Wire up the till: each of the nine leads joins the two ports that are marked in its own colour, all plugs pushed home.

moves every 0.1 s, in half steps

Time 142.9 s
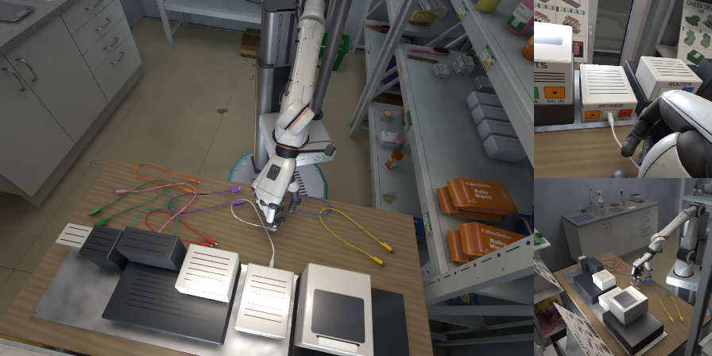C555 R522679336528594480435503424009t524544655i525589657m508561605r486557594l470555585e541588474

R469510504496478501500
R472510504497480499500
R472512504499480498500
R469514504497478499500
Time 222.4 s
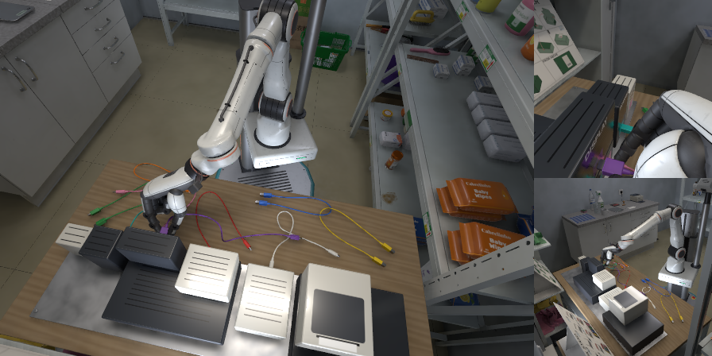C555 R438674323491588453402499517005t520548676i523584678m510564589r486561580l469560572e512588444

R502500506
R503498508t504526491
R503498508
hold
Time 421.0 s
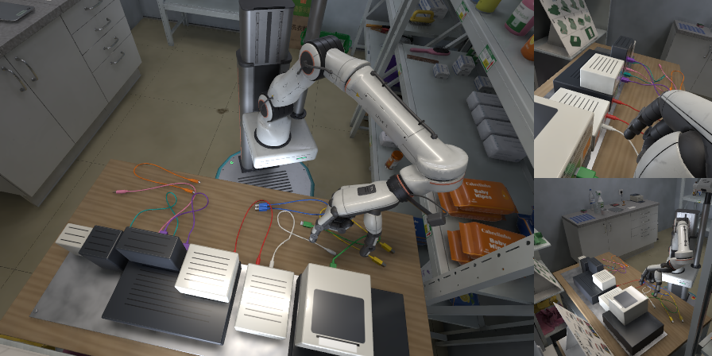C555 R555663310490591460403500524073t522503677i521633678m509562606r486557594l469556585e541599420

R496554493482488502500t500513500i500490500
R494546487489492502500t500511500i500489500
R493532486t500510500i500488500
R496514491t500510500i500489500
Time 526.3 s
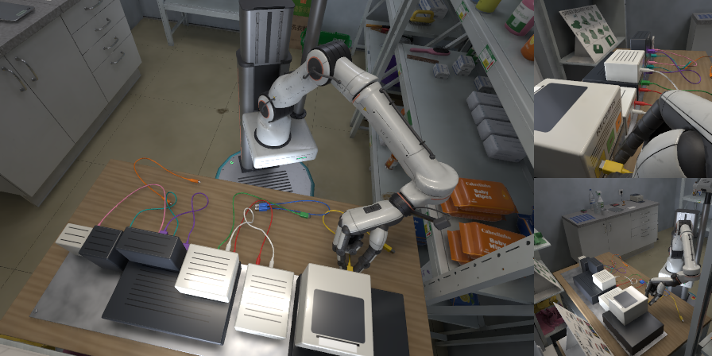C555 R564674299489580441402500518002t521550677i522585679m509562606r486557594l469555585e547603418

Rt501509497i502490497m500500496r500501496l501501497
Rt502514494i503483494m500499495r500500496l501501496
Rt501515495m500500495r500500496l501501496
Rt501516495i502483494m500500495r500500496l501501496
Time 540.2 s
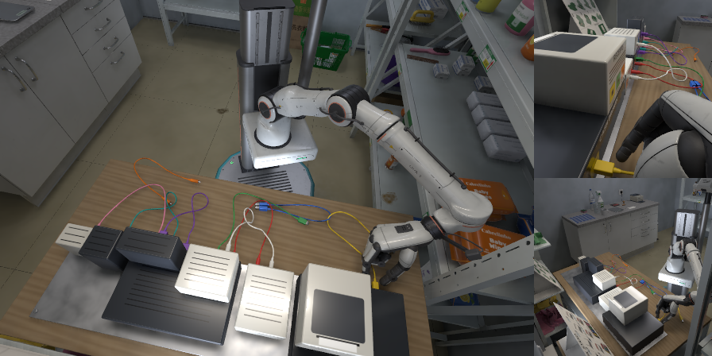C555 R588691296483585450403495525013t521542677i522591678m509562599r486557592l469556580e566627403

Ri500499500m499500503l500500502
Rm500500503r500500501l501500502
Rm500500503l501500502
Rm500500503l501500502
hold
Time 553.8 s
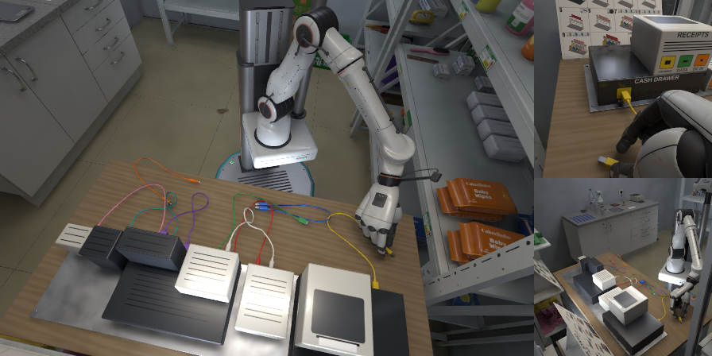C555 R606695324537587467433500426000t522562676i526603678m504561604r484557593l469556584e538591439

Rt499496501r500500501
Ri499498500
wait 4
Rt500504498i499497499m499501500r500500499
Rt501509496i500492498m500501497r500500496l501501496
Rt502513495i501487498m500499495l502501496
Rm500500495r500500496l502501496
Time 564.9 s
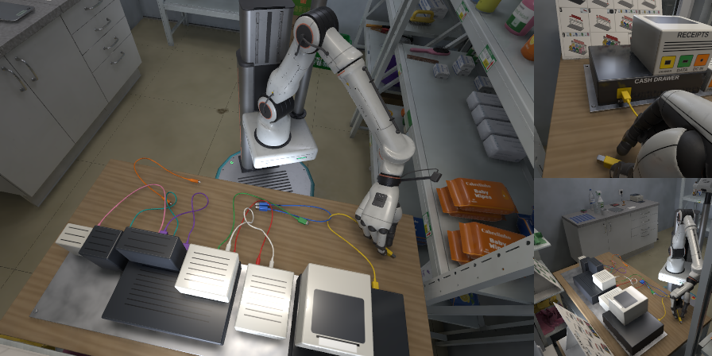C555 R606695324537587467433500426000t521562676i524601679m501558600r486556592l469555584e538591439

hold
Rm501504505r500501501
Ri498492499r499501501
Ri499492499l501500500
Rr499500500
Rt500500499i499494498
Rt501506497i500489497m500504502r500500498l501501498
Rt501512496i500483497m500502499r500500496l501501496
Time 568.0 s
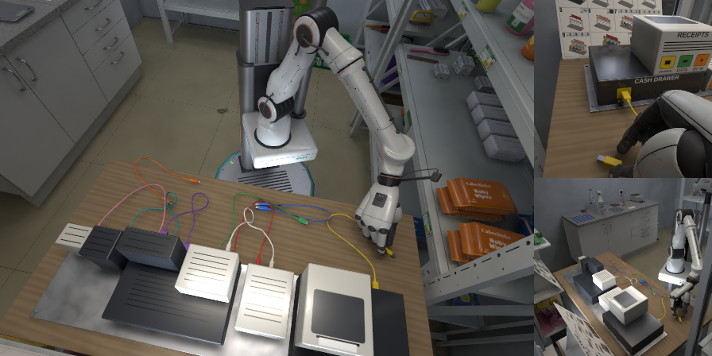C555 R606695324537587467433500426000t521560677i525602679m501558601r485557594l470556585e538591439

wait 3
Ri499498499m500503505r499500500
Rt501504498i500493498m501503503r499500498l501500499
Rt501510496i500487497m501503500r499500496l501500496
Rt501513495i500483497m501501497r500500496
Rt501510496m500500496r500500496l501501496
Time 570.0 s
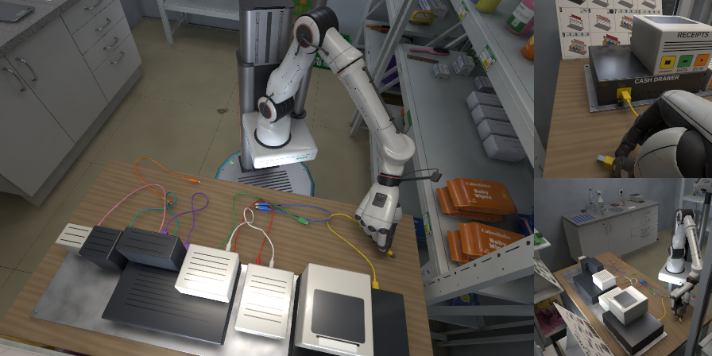C555 R606695324537587467433500426000t522572673i525590676m503563589r485560580l468559573e538591439

Rm500500502r500500501l500499501
Rt500495502m500500505r500499504l501498504
Rt501504498i500495499m500499506
Rt501511495i501488497m500500503r500500501l501500501
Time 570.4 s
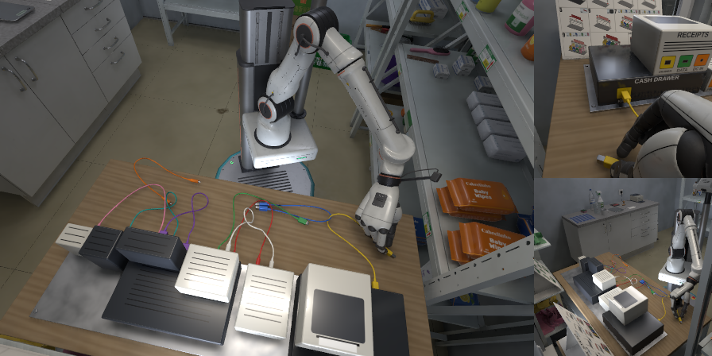C555 R606695324537587467433500426000t522567674i523594677m503562592r485560583l469558575e538591439

Rt501510496m500501500r500501498l500501499
Rm500502499r500501497l500501498
Rt500502499m500502499l500501498
Rt500495502i499501500m500501497r500501497l500501497
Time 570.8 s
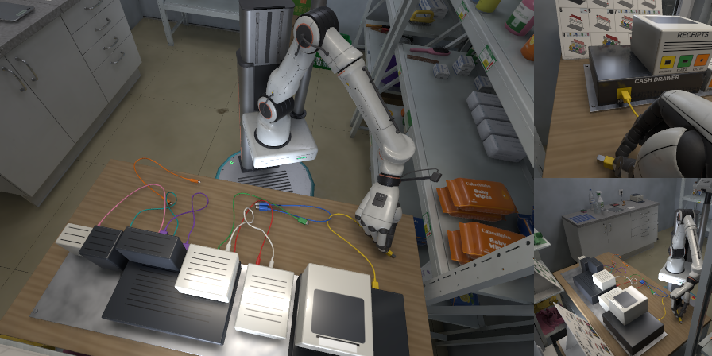C555 R606695324537587467433500426000t522572672i524590676m503563589r485561581l468559573e538591439

Rt499491503i498505501m500501499r500501498l500501499
Rm500500503r501499502l501499502
Rt500501500i500498500m500500506r501498504l501498504
Rt501509497i501489498m500500504r500499503l501499503
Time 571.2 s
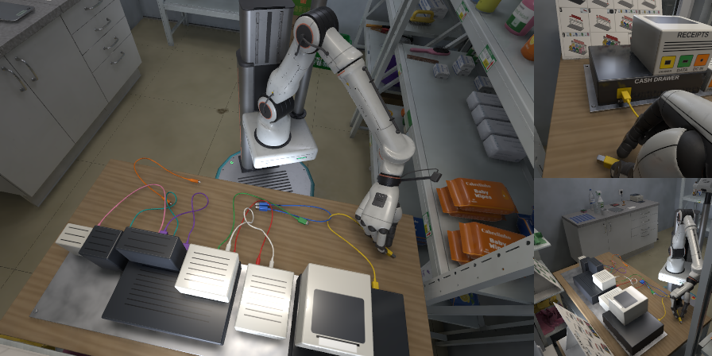C555 R606695324537587467433500426000t522567674i523595677m503562591r486560582l468558575e538591439

Rt501510496m500501501r500501499l500501500
Rm500501499l500501498
Rm500502499r500501498
Rt500495502i499500500m500501497r500501497l500501497
Rt499491504i498505501m500501500r500501498l501501499
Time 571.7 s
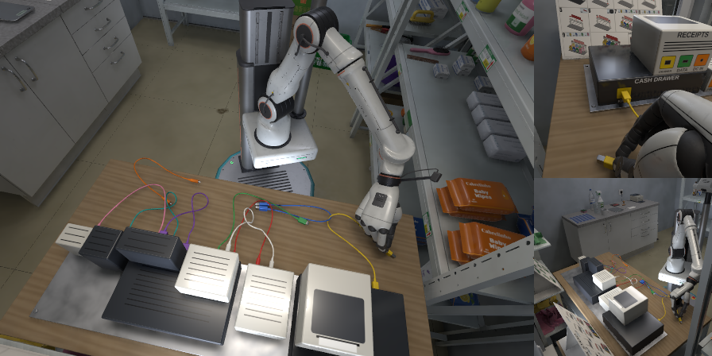C555 R606695324537587467433500426000t522571672i523590676m503563588r486561580l468559572e538591439

Rm500500504r500499502l501499502
Rt500501500i499498500m500500506r500498505l501498504
Rt501509496i501490497m500500504r500499503l501499503
Rt501510496i501487497m500501501r500500499l501500500
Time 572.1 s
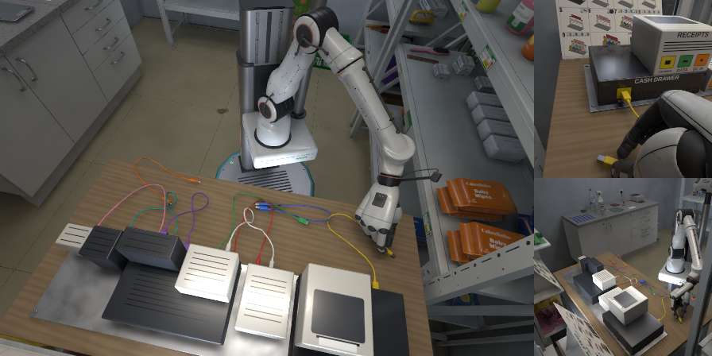C555 R606695324537587467433500426000t522569674i522594677m503562591r486560583l468558575e538591439

Rm500502499r500501497l500501498
Ri500492499l500501498
Rt500496501i499500500m500501498r500501497l500501497
Rt500492503i499504501m500501500l500501499
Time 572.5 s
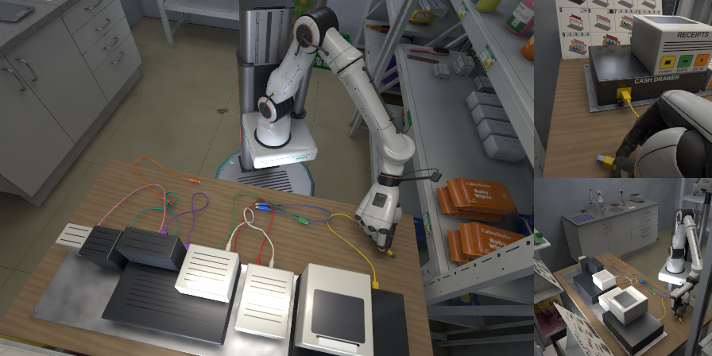C555 R606695324537587467433500426000t522571673i523590676m504563588r486561580l468559572e538591439

Ri499504501m500500504r500499502l501499502
Rt500500501i500498500m500500506r500499504l501498504
Rt501509497i501490498m500500504r500499503l501499503
Rt501510496i501488497m500501501r500501499l500501500
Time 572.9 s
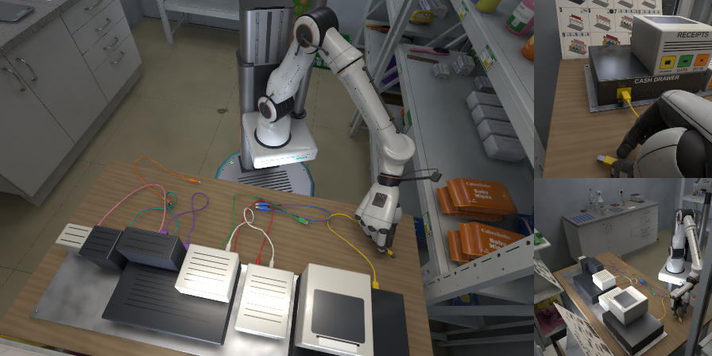C555 R606695324537587467433500426000t522567675i523594677m504562591r486560582l469558575e538591439

Rt499491502i498502501m500500515r500497511l501498510
Ri498501502l501497510
Ri498500501
Ri499492499m499504507
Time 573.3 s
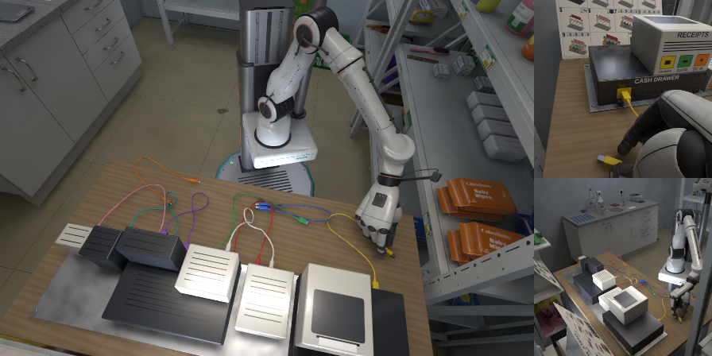C555 R606695324537587467433500426000t521561676i522602679m504558600r486557593l469555585e538591439

Ri499489499m499504505l501500500
Ri499491499
hold
Ri499490498
Rm499504505
Ri499492499
Ri499494499
Rt500498500m499504505
Ri499493499
Rt500502499i499494498m499504504
Rt501509497i500489497m499503500r500501496l501501497
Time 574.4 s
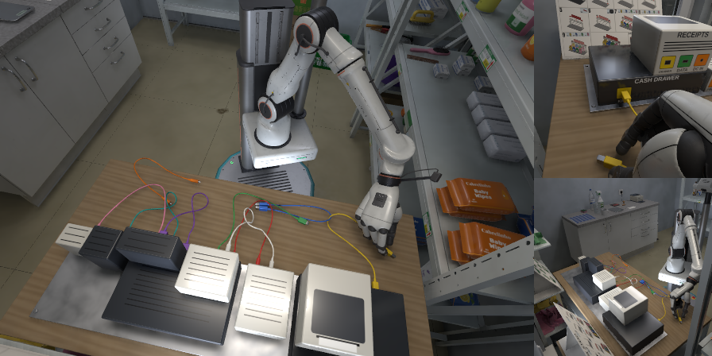C555 R606695324537587467433500426000t521559676i525599679m502558601r486557594l470555585e538591439

Rt501514495i500484496m499501498r500500496l501501496
Ri500486497m500500496r500500496
Rm500500496r500500496l501501496
Rt500501500r500501496
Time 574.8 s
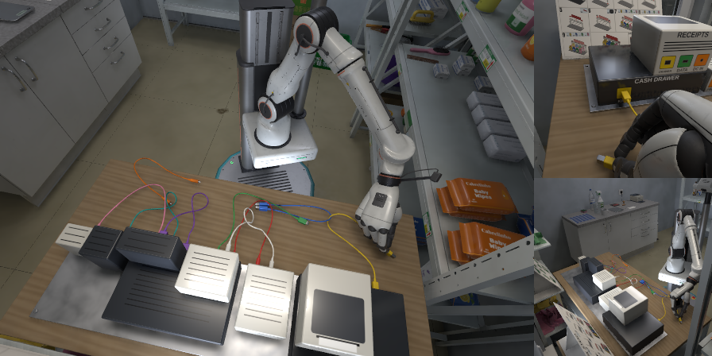C555 R606695324537587467433500426000t522571672i526589676m502558596r486557588l470557580e538591439

Rt500499500i500496499m500501497r500501496l500501497
Rt500492503i499504501m500500496r500501496l500500497
Rt499491503i498507501m500502498r499501496l500501497
Rt500494502i499505501m500503501r499501498
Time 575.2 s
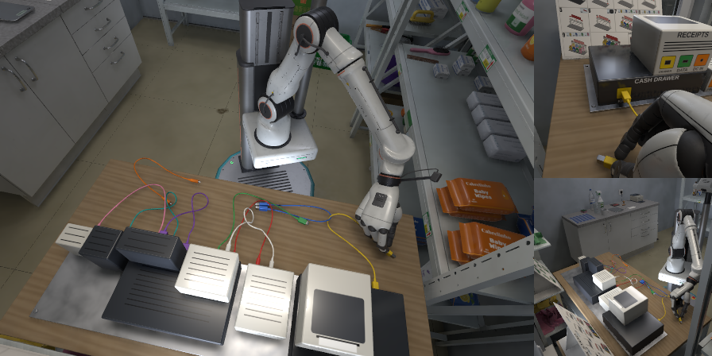C555 R606695324537587467433500426000t522564674i525591677m502559592r485559584l469558576e538591439

Rt501503499i500496500m500504502l501500500
Rt501510497i500489498m500503500r500501499l501500499
Rt501509497m500502499r500502498l500500498
Ri500492498m500502498r500502497
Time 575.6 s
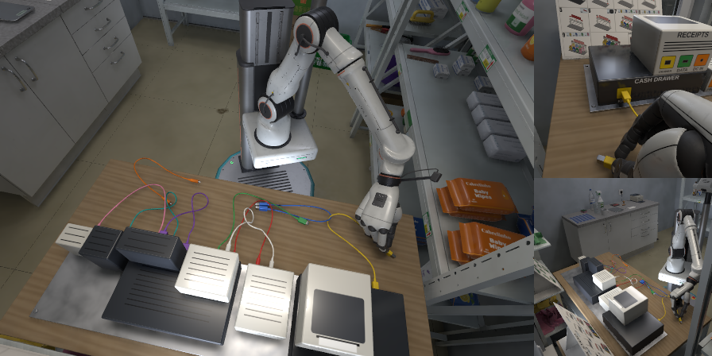C555 R606695324537587467433500426000t523570673i525589676m502562591r485560582l469559574e538591439

Rl500501498
Rt499497501i499499500m500501497r500501497l500501497
Rt499491503i498506501m500502498l500501498
Rt499492503i498505501m500501502r500499501l501499501
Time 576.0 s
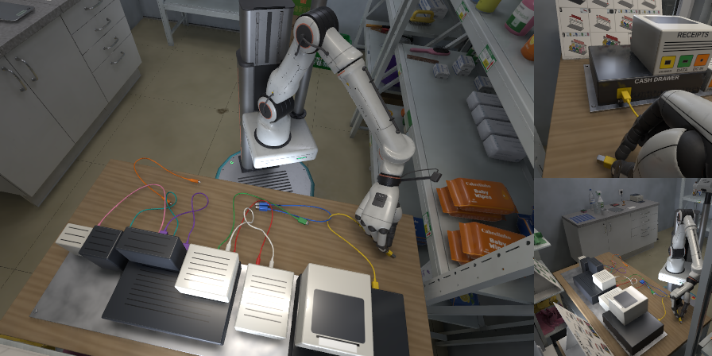C555 R606695324537587467433500426000t522565674i524591677m503564587r485561579l468560571e538591439

Rt500499501i499500500m499499506r501498504l501498504
Rt501508497i501491498m499499505
Rt501511496i501488497m500500502r501500500l501500501
Rm500502499r500501498l500501499
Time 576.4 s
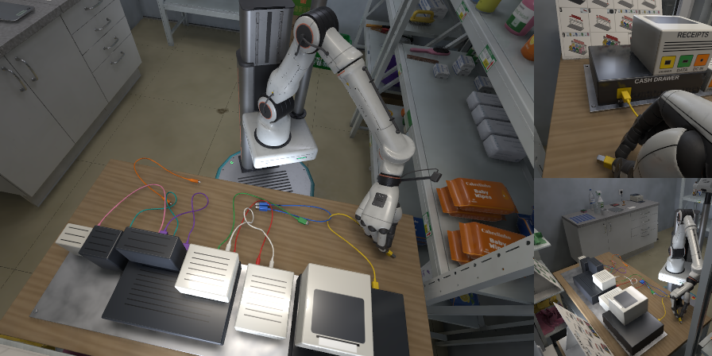C555 R606695324537587467433500426000t522571672i525589676m502562590r486560582l469558575e538591439

Rt500503499i500492498r500502498l500501498
Rt500497501i499498500m500501497r500501497l500501497
Rt499491503i498505501m500501499r500502498l500501498
Rm500500503r500500501l501500501
Rt500498501i499500500m499499506r500498504l502499504
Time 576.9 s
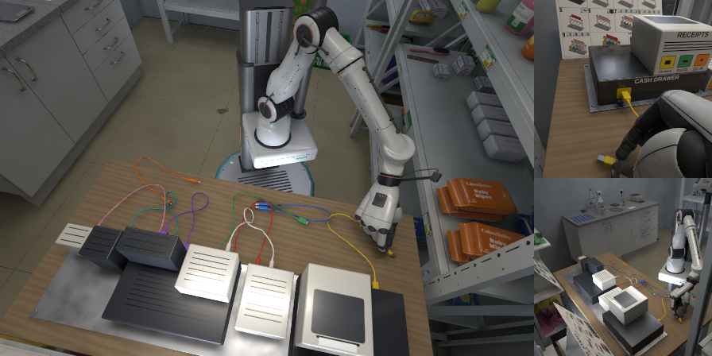C555 R606695324537587467433500426000t521564675i523593677m503564588r486561579l468559572e538591439

Rt501508497i500491498m499499505
Rt502510496i501488497m500500501r500500501l501500500
Rm500502499r500502498l500501498
Rt500503499i500491498m500502499
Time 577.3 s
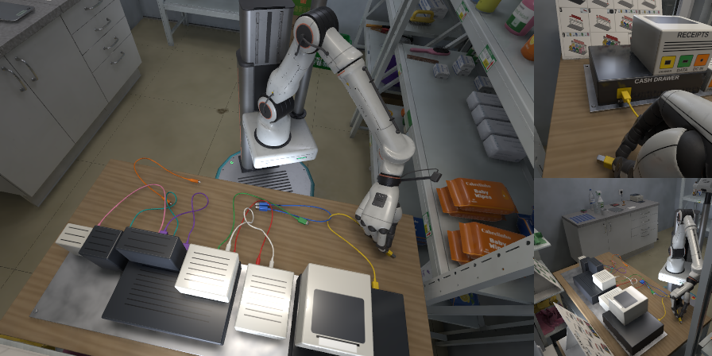C555 R606695324537587467433500426000t523571672i524590676m502562590r485560582l469559574e538591439

Rt499498501i499496500m500502498r500501497l499501497
Rt499491503i499504501m500502498r500501497
Ri499504501m500501502r500500501l501499501
Rt500499501i499498500m499499506r500498504l502498504
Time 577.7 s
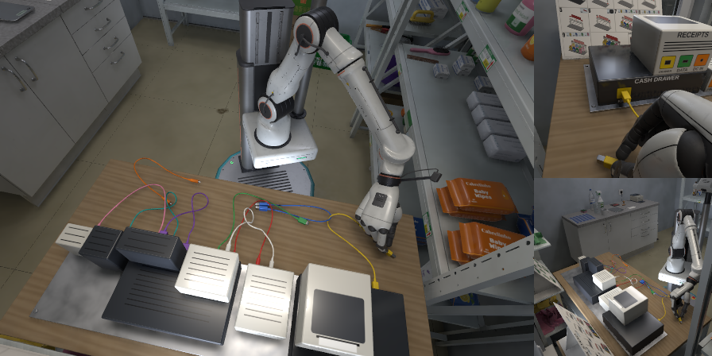C555 R606695324537587467433500426000t522564674i523592677m503564587r485561579l468559572e538591439

Rt501508498i500490498m499499505r500499503l501499503
Rt501510497i500488497m500500502r501500500l501500500
Rm500502500r500501498l500501498
Ri500491498m500502500r500501498
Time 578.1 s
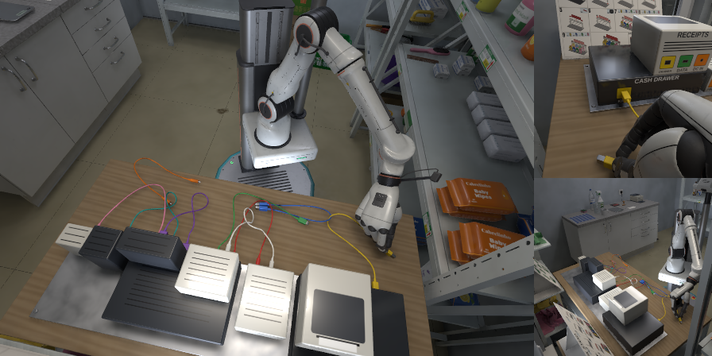C555 R606695324537587467433500426000t523572673i523590676m502563589r486560580l468559573e538591439

Rt500499500i500495499m500502499r500501497l500501498
Rt499491503i499503501m500502499r500501497l500501498
Rm500501503r500500501l501500501
Rt499495502i499501501m499499506r501498504l501498504
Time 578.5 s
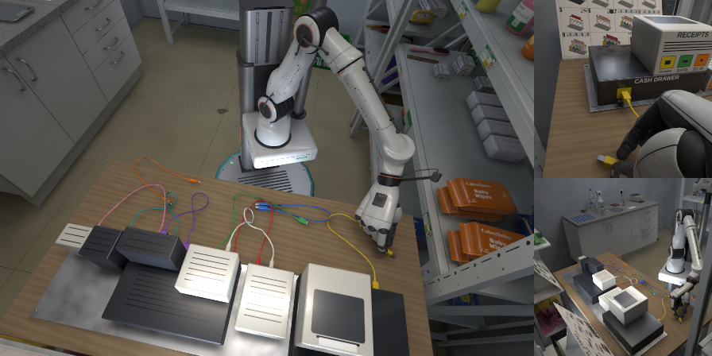C555 R606695324537587467433500426000t522564675i522593677m503563588r485561580l468559572e538591439

Rt501505498i500493498m499499506r501498505
Rt501511496i501487497m500500503r500500501l500500501
Rm500502500r500501498l500501499
Rl500501498
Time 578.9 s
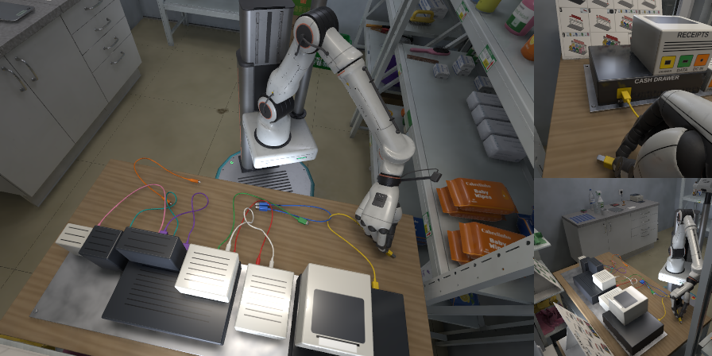C555 R606695324537587467433500426000t522572672i523590677m502562589r486560581l468559574e538591439

Rt500502499m500502500r500501498
Rt500496502i499498500m500502498r500501497l500501497
Rt499491503i498503501m500502500r500501498l501501499
Rt499493503m499500504r500499502l501499502
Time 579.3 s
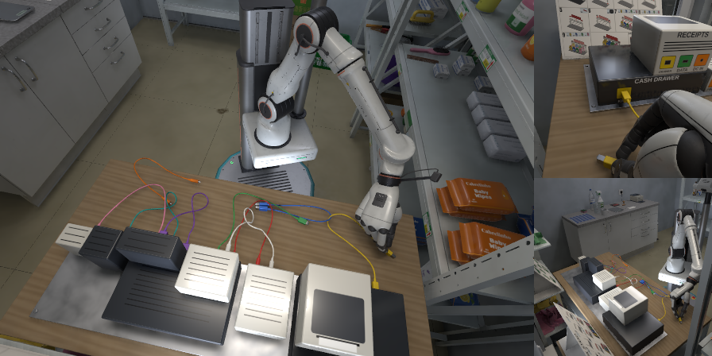C555 R606695324537587467433500426000t522566675i522592677m503564587r486561579l468560572e538591439

Rt499492503m499498519r501496515l502496513
Ri499497500
Ri499495500
R497494502t500483500i499489499m498502505r500500503
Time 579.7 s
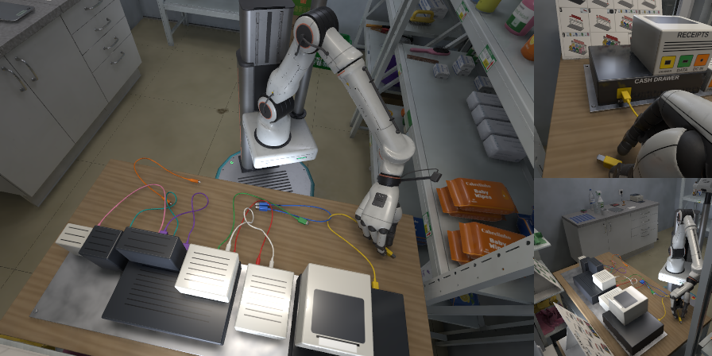C555 R606695324537587467433500426000t521560677i523601679m502557600r486557593l470555584e538591439

R494482506t500480500i499491499
R488472515i499491499m499504504r499500501
R476470533i499492499m500503504
R466478547i500492499m500503503
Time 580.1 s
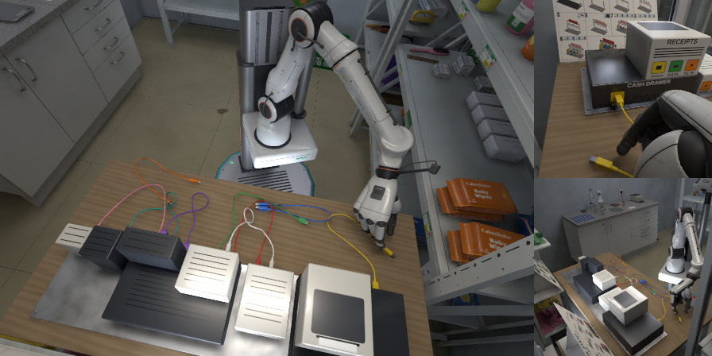C555 R602690329537587467433500426016t521541677i524600679m501557600r485557593l469556584e534590443

R470484542i499492499m500504505
R478492529m500503504l501500500
R490498514r499500501
Rm501504504
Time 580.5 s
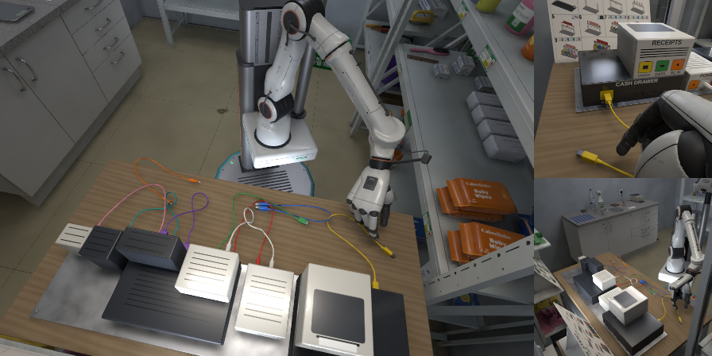C555 R599689334537587467433500426017t521541677i524600679m501557600r485557594l470556585e529588448

Rm500503504
Rm500503503
Rm500504505
Ri499492499m500503504
R497498499m500503503
R497498499498500501500m500504504
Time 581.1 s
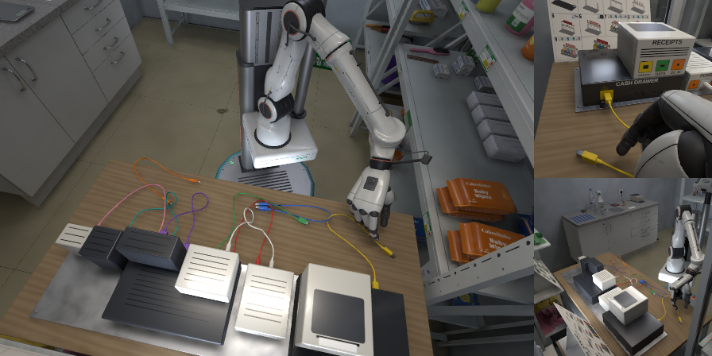C555 R599689334537587467433500426017t521541677i524600679m501557600r484557594l469556585e529588448

Rm500503504
Ri499492499m500503503
Rm500504505
Rt501501500i500496499m501505506
R501500494t500504500i499492499
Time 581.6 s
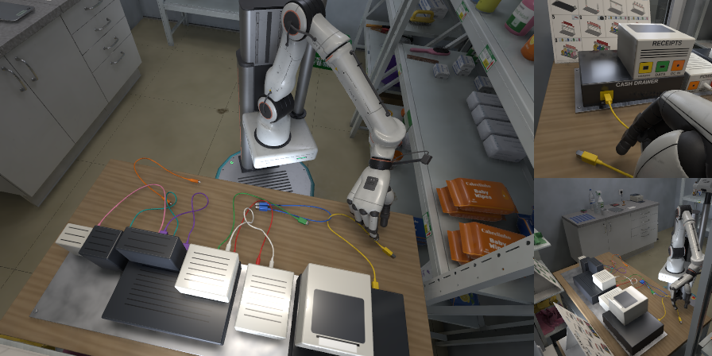C555 R599689334537587466433499426017t521541677i525600679m501558600r484557594l469556585e529588448

R506500484500502500500i499493499
R511502473500504500500t500503500i499487499
R515502466502504499500t501503499i500493498m500504504r500500499
R518504462502504499500t500500499i499495499
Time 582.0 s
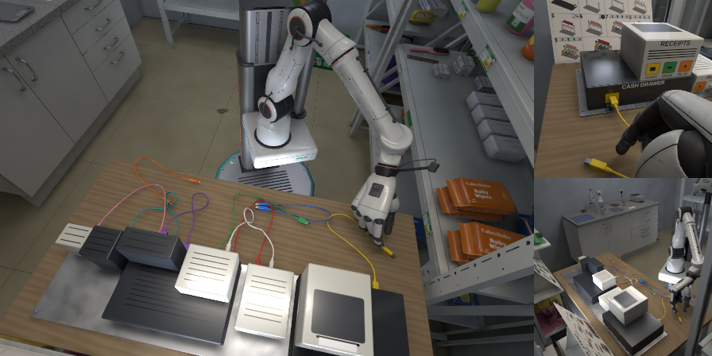C555 R602690327536587466431500427012t522546676i526600679m501559601r484557594l469556585e533589444

R518502462500504500500t500499500i499491499
R517502467498504501500i499489499m500503504
R511500476
R506500487499502498500t500502499i499496498
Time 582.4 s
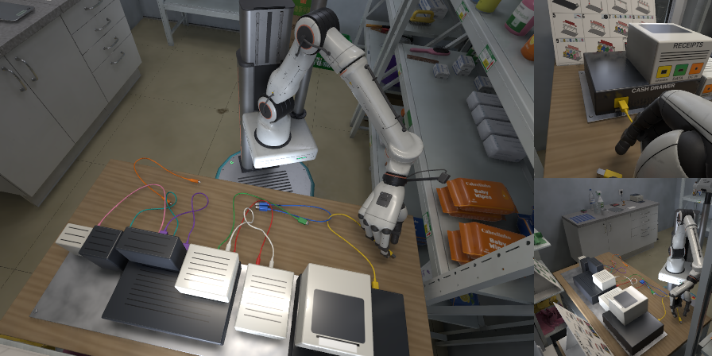C555 R605691321534587466429500429014t521544677i527600679m500559601r484557594l469556585e539592438

Rt501508498i500491497m500503501r500500497l501500497
Rt501513496i500486496m501502498r499500496l501500496
Rt501512497i501485497m501500496r499500496l502501496
Rm501500495r499501496l501501496
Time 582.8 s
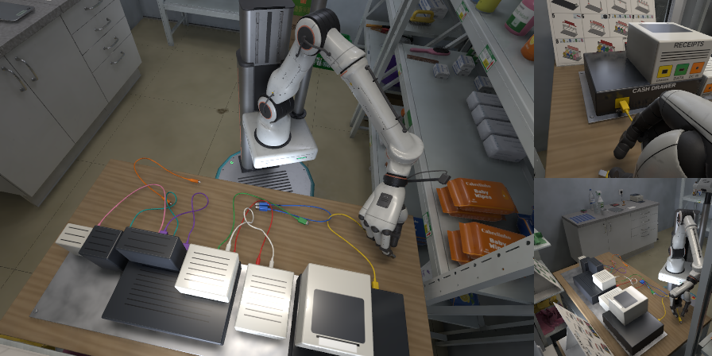C555 R605691320535587465429500429000t522557673i528588676m501559597r484557589l469556580e539592437

Rt500502500i500494499m500500496r500501496l501501497
Rt499487504i497512503m500501500r500500499l501500500
Ri497508503m499503511r500500506l501498506
Ri498503502
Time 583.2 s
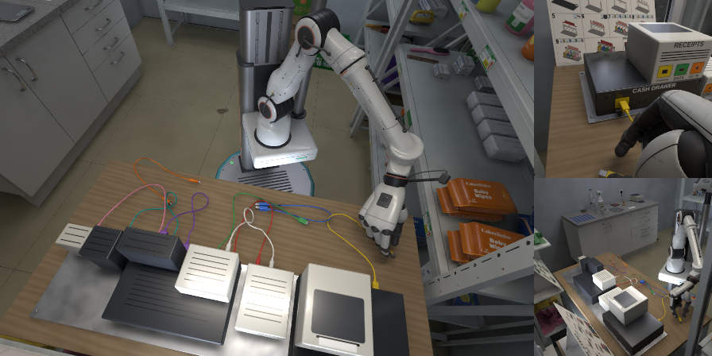C555 R605691320535587465429500429010t522547676i527597678m501559599r484557591l469556582e539592437

Rt500503499i499497499m500502507r500500503l501499503
Rt500499500i498500499m500503505r500500501l501500501
Ri498495499
Ri499492500
R496494505t500488500i499498500m499501502r499500500
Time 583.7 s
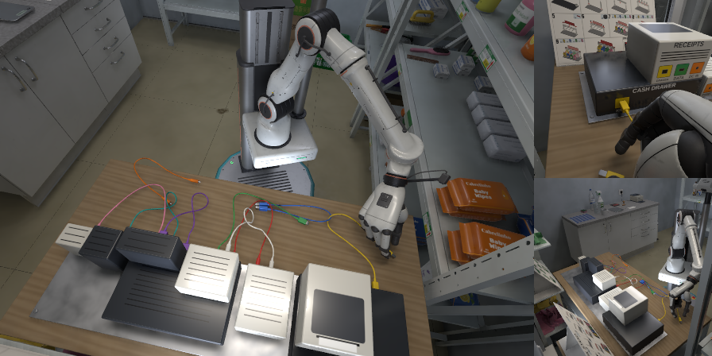C555 R605691321535587465429500429013t521545677i528600679m501560602r484557594l469555585e539592437

R486480522t500483500i501504500
R475462538t500483500i501508499
R470454549
R472458548
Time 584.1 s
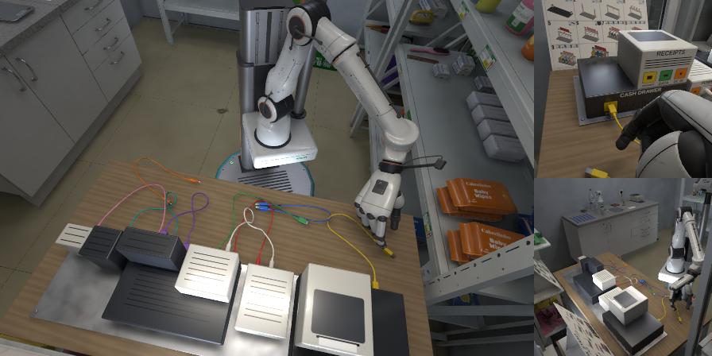C555 R601683329535587465429500429036t521527677i529607678m500560603r483557594l469555585e533589444

R481476529i499500500m500501501
R492492510m500501501
hold
Ri499499500
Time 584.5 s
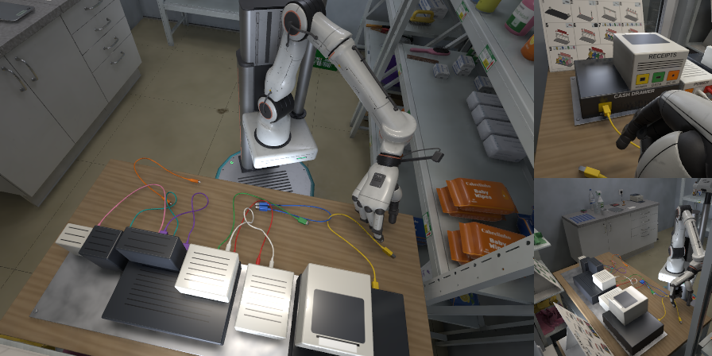C555 R599682331535587465429500429037t521526677i529608678m500561604r483557594l469555585e530588448

Rm498501501r499500500
Rt500495501i498505501m498500505r499500501
Rt500483502i501516502m499505528r500497516l502499505
Rt500469501i502531501m499533560r499511552l502500536
Rt500467498i504530498m500569567r498562575l497533565
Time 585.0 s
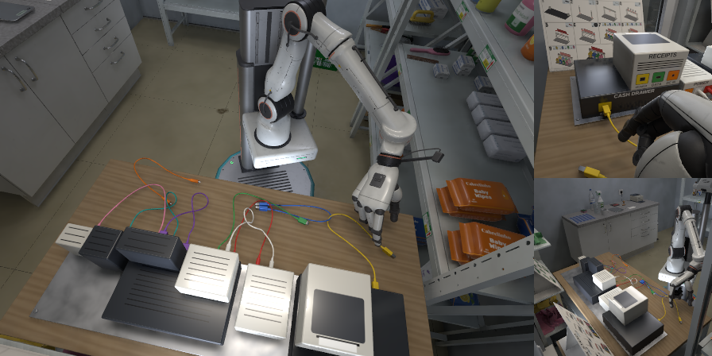C555 R599682331535587465429500429067t521508679i532633680m504561634r486554617l471552597e530588448

Rt500476496i501512498m496583544r496585558l488580556
Ri501507498m494549512r498576522l489587522
Ri500506498m499526500r502538500l495555495
Ri499507498m501511500r501515497l500520492
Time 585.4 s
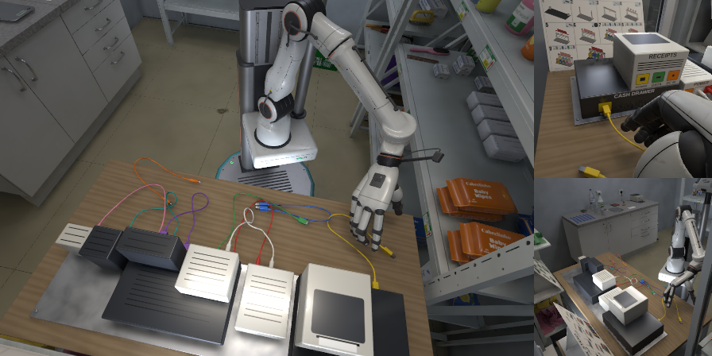C555 R599682331535587465429500429136t521485675i532645678m500642678r480644674l459641649e530588448

Rl501506496
Rm502502500
Rm502501500r501501500l500502499
Ri499500500m502500500
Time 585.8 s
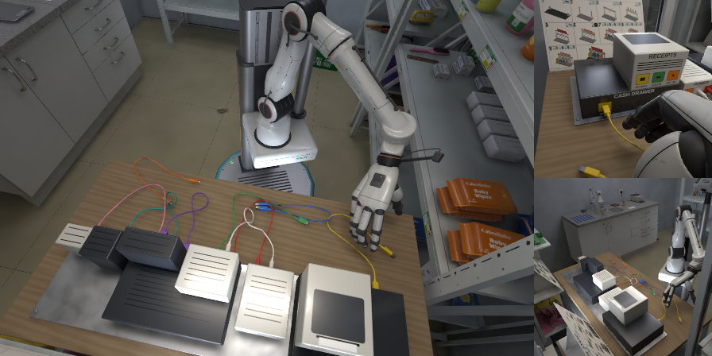C555 R599682331535587465429500429136t521484675i531649677m502649678r482650672l461643648e530588448

Ri497500500m502485500r500495501
Ri495500499m502446486r500464499l501484507
Ri493500499m503421454r502418470l506439504
Ri494501499m504436433r504417432l510412471
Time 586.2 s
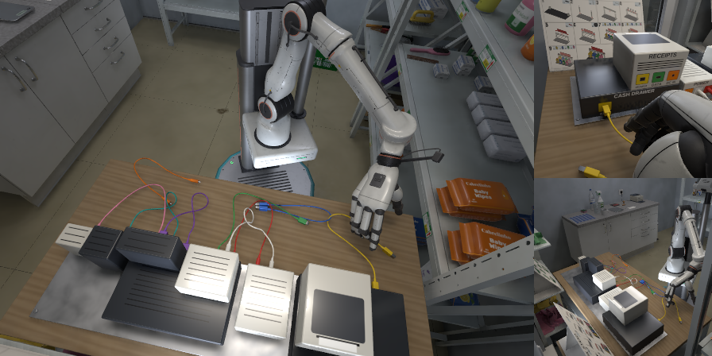C555 R599682331535587465429500429112t521484675i526644678m506591661r482604668l462621655e530588448

Rm502470446r503452428l508432436
Ri498505498m500493479r501490454l503473440
Rm500499492r500501485l501499471
Ri499503499m501500496r501501496l500503492
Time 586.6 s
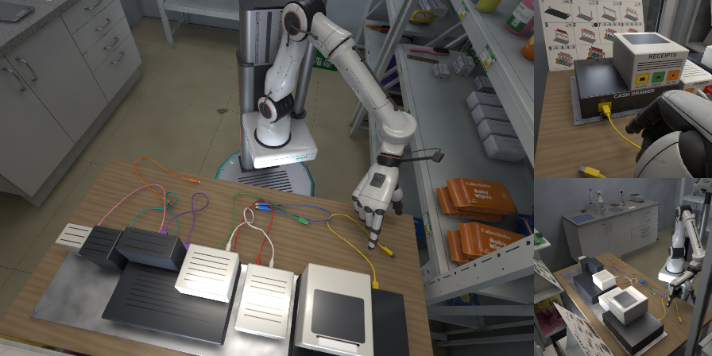C555 R599682331535587465429500429098t521484675i522645677m507561609r485557595l469554589e530588448

Rl501501496
hold
Rt500505501i500499500l501500498
Rt500513502i500492502
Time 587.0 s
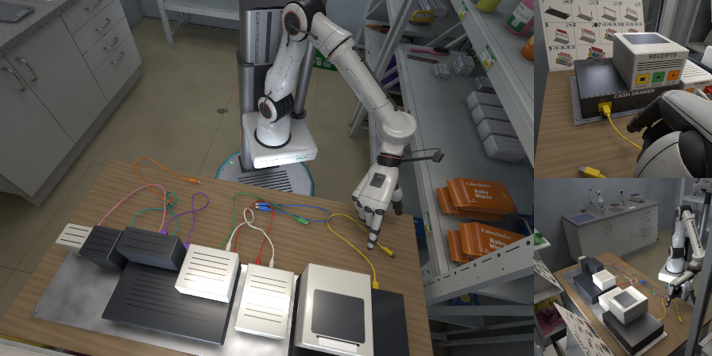C555 R599682331535587465429500429098t521485675i521648676m509562605r486557594l470555586e530588448

R498502501t500517501i500489501l500500499
R498504501t500514501i500486501
R498506501t500511500i500488500
R498506501t500512500i500488500
